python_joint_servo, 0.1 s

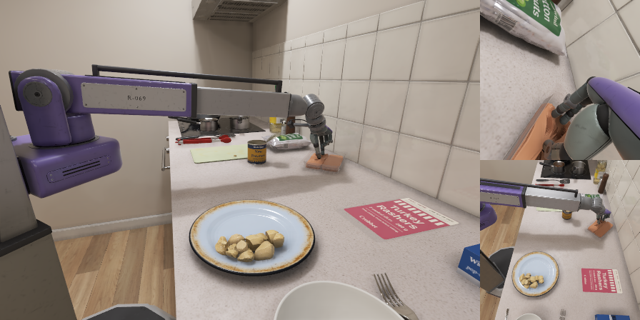R joints 45 85 275 26 -54 -64, 695 -553 26, 2 -22 -98, 100 9 0, 31, tips 15 21 122, 24 67 123, 6 67 123, -9 31 79, -18 32 70. Torso joints 702. Camera -294 -743 324, 82 47 -32, 49 -87 -1
arm.servo_j([0.789, 1.482, 0.275, 0.453, -0.942, -1.118])
arm.gripper.move(0.031)
arm.move_thumb(0.015, 0.021, 0.122)
arm.move_index(0.024, 0.067, 0.123)
arm.move_middle(0.006, 0.067, 0.123)
arm.move_ring(-0.009, 0.031, 0.079)
arm.move_little(-0.018, 0.032, 0.070)
torso.move(0.702)

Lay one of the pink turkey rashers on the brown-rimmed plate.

arm.servo_j([0.789, 1.481, 0.275, 0.452, -0.942, -1.118])
arm.gripper.move(0.018)
arm.move_thumb(0.015, 0.028, 0.123)
arm.move_index(0.024, 0.058, 0.122)
arm.move_middle(0.006, 0.061, 0.123)
arm.move_ring(-0.009, 0.031, 0.078)
arm.move_little(-0.018, 0.032, 0.071)
